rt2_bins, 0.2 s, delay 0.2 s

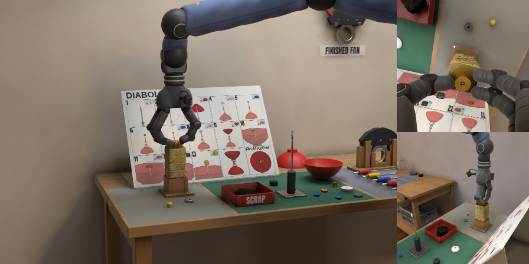R 949 1 152, 1 -1 -100, 37 93 -1, 28, tips 0 -26 159, 15 25 160, -15 25 160. Camera -181 1271 487, 62 -76 -17, -77 -63 -1

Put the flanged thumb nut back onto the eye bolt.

0 128 128 128 128 128 210 210 128 128 128 128 128 128 128 128 128
